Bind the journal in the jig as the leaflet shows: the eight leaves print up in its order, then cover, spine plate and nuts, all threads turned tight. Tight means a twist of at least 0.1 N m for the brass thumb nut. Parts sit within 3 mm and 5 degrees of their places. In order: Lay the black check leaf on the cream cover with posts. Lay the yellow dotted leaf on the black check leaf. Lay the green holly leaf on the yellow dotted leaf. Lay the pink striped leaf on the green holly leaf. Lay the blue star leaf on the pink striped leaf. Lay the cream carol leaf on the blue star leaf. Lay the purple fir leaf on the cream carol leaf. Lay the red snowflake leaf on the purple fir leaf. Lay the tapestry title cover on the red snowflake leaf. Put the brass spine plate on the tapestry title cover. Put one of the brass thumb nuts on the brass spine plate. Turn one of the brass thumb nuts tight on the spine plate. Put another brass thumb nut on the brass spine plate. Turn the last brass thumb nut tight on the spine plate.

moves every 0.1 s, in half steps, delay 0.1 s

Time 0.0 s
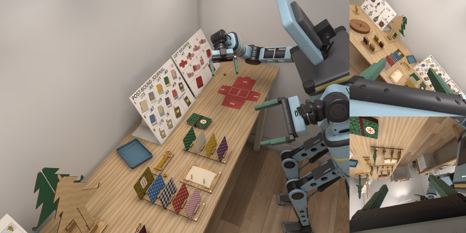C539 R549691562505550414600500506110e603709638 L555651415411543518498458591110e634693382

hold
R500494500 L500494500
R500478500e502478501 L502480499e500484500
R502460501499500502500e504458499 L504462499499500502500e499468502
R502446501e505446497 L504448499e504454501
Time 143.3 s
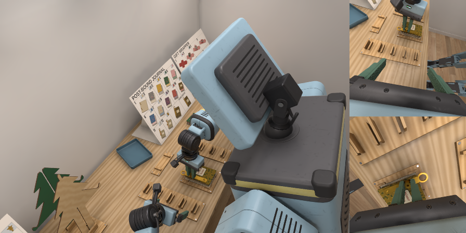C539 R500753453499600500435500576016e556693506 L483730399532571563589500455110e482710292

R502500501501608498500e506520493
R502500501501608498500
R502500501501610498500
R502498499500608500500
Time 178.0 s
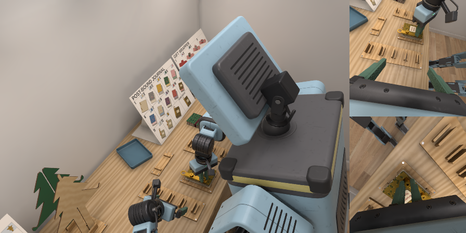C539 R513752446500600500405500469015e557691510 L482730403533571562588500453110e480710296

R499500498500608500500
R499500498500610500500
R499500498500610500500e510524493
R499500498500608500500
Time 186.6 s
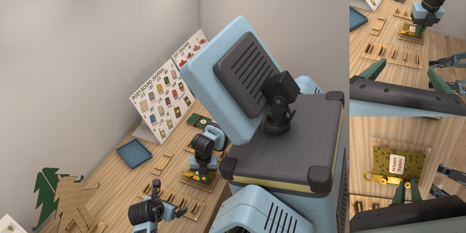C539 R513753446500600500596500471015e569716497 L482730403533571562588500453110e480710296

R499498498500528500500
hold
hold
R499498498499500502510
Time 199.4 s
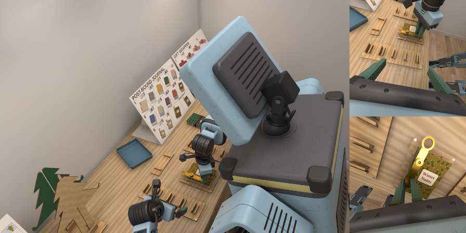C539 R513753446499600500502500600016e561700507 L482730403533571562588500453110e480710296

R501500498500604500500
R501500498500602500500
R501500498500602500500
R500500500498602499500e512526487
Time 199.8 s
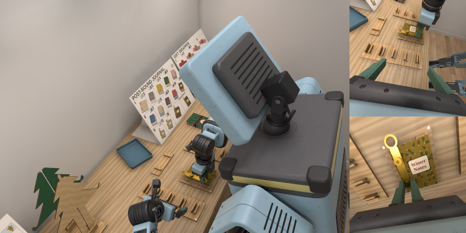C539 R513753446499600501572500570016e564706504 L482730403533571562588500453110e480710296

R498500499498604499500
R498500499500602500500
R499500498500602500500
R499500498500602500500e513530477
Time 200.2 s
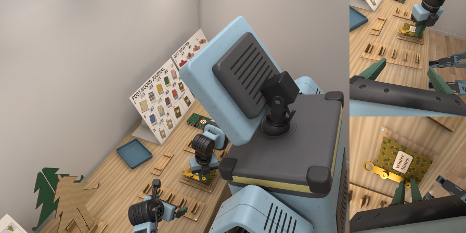C539 R513753446500600500600500499016e567713500 L482730403533571562588500453110e479710296

R499500498500600500500
R499500498500568500500
R499500498500526500500
hold
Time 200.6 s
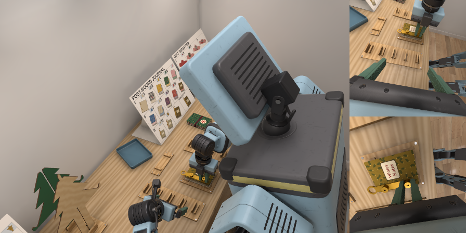C539 R513753446500600501587500451016e569717496 L482730403533571562588500453110e480710296

hold
R498500499498498499510
R498500499498498499508
hold
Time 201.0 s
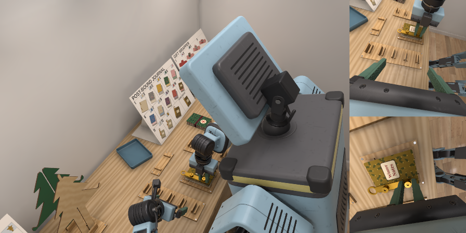C539 R513753446500600500587500451024e569717496 L482730403533571562588500453110e480710296

hold
R500500500499484502500
R500500500499442502500
R502500501500406500500e484466527
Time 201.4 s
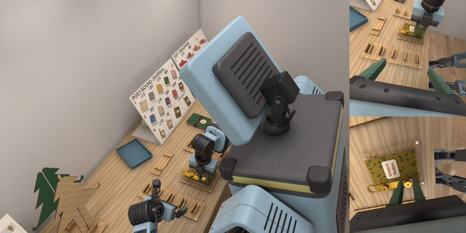C539 R513753446499600500595500469024e569715498 L482730403533571562588500453110e480710296

R502500501500394500500
R500500500500392500500
R501500498498392499500
R500500500498394499500e484464520
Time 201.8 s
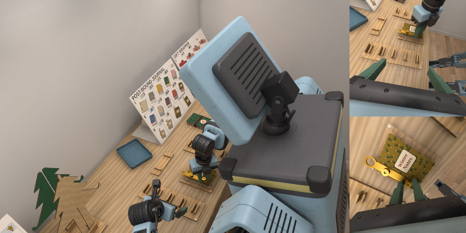C539 R513753446500600500588500547024e565708503 L482730403533571562588500453110e479710296

R500500500500392500500
R500500500500392500500
R500500500498394499500
R500500500498394499500
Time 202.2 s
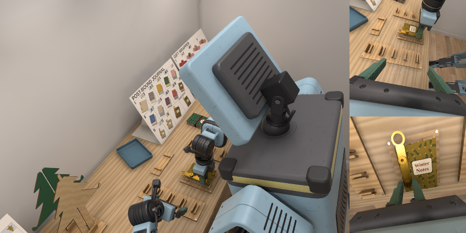C539 R513753446500600500526500597024e562701506 L482730403533571562588500453110e479710296

R500500500499392502500e486466513
R502500501499392502500
R500500500500392500500
R500500500500394500500
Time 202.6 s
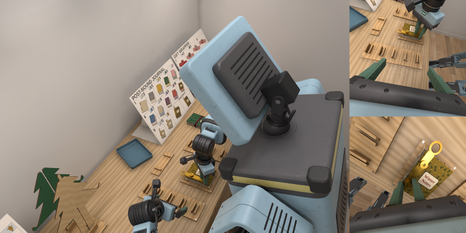C539 R513753446499600500447500585024e559695509 L482730403533571562588500453110e480710296

R500498500500394500500
R500498500500392500500e486468506
R500500500500394500500
R500500500498394499500
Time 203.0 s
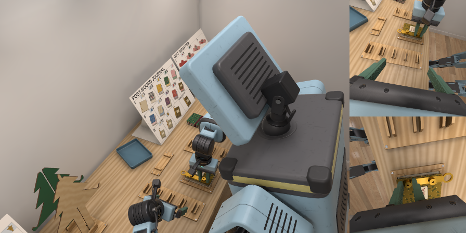C539 R513753446499600500402499520024e556688510 L482730403533571562588500453110e480710296

R500500500498392499500
R500500500500392500500
R500500500500392500500e484470504
R500500500500426500476
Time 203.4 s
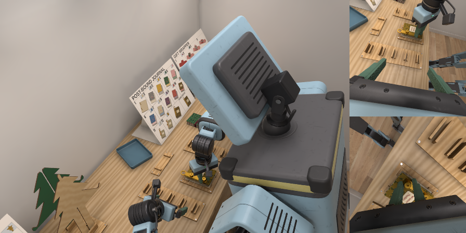C539 R513753446500600500419500442024e553683510 L482730403533571562588500453110e480710296

R500500500500510500500
R500500500500580500500
R500500500500604500500
R500500500500608500500
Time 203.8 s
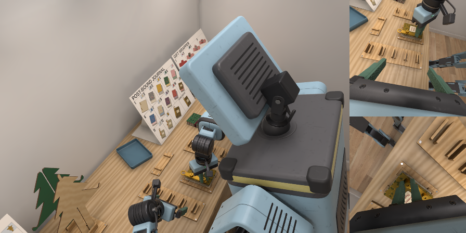C539 R513753446500600500403500477015e555686510 L482730403533571562588500453110e480710296

R500500500500608500500e511522497
R500500500500608500500
R500500500501606498500
R500500500501606498500
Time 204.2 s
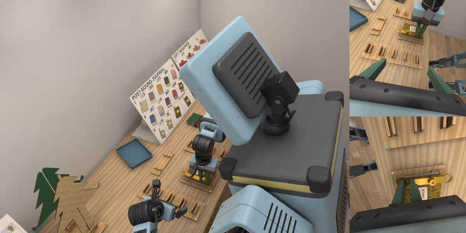C539 R513753446500600500416500555015e558691509 L482730403533571562588500453110e480710296

R500500500501608498500
R500500500502608499500e510524493
R500500500502606499500
R500500500500608500500
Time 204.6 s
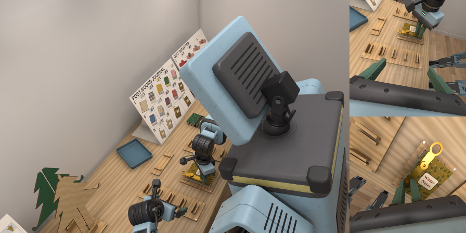C539 R513753446500600500483500598015e560697507 L482730403533571562588500453110e480710296

R500500500500608500500
R500500500500608500500e511526491
R501500498500608500500
R501500498500596500500
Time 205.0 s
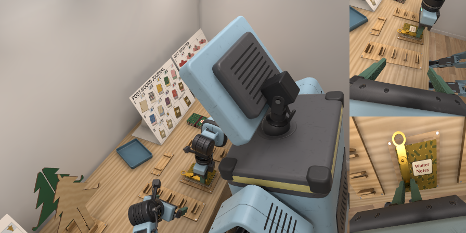C539 R513753446500600500560500580015e563704505 L482730403533571562588500453110e480710296

R500500500500486500500 L500500500
hold
hold
hold
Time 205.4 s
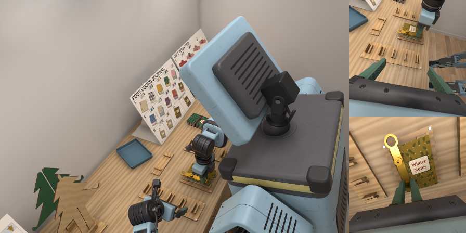C539 R513753446500600500555500584015e563704505 L482730403533571562588500453110e480710296

hold
R498500499500524500500
R498500499500546500500
R500500500500540500500
R500500500500524500500
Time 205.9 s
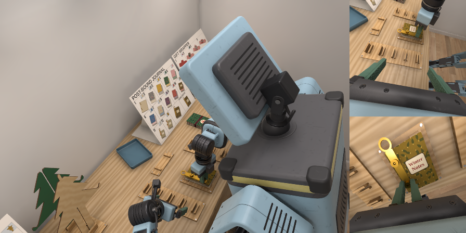C539 R513753446500600500572500569015e564706504 L482731403533571562588500453110e480710296

R500500500500516500500e499498502
R500500500500512500500
hold
R500500500500504500500
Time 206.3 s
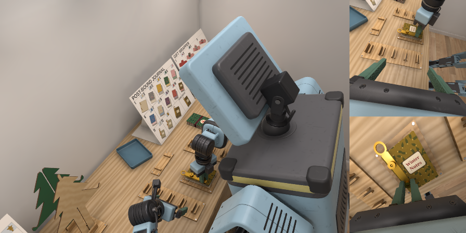C539 R513753446500600500577500564015e564706504 L482731403533571562588500453110e480710296

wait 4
R502498501
hold
hold
R500500500500502500515
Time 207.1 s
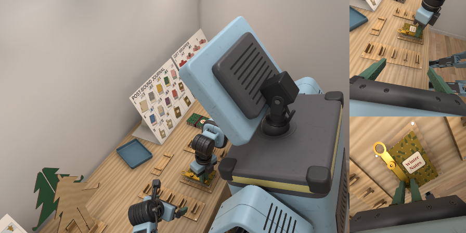C539 R513753446499600500577500563015e564706504 L482731403533571562588500453110e480710296

hold
hold
hold
R500496500
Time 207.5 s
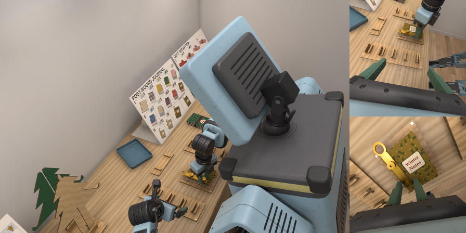C539 R513753446499600500578500563030e564706504 L482730403533571562588500453110e480710296

R500480500
R498460506501500502530
R486444529507500512500
R474436557511500522500
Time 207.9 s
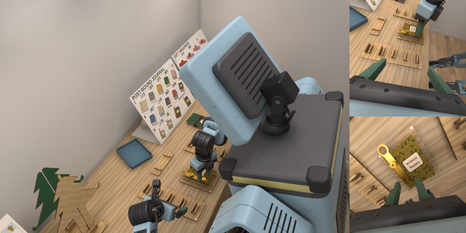C539 R512745449495600502578502563053e564703506 L482731403533571562588500453110e480710296

R464444575514500531500
R457456586517500536500
R456464591518500538500
R455468593518500540500e561464534
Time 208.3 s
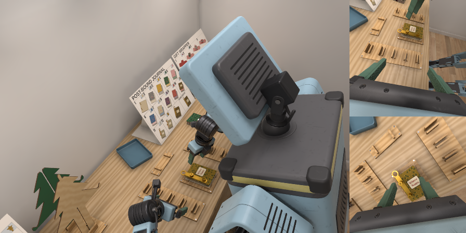C539 R503735467470594514576515564060e573695514 L482731403533571562588500453110e480710296

R455470595520500541500
R458470590518500538500
R467476574514500531500
R475482553510500524500
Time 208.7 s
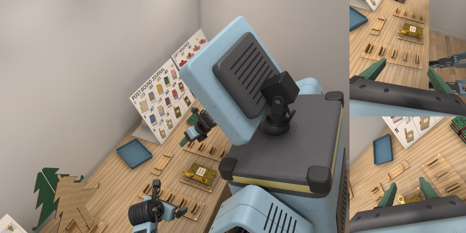C539 R494728486446580525570526567060e585689519 L482731403533571562588500453110e480710296

R489492526507500512500
R498498508
hold
hold
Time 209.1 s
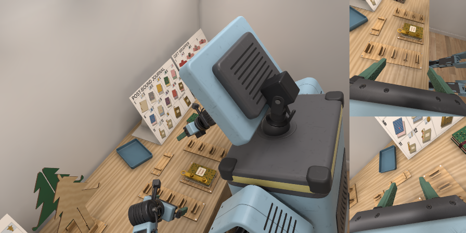C539 R493727490441576528568528567060e588688520 L482731403533571562588500453110e480710296

hold
hold
hold
hold
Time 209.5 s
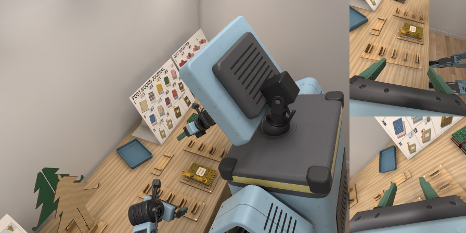C539 R493727490442576528568528567060e588688520 L482731403533571562588500453110e480710296

hold
hold
hold
hold
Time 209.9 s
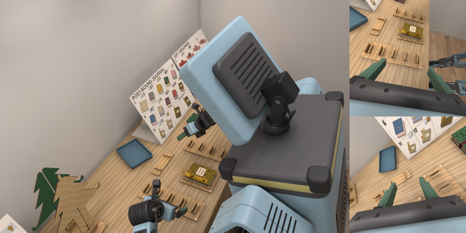C539 R493727490442576528568528567060e588688520 L482730403533571562588500453110e480710296

done
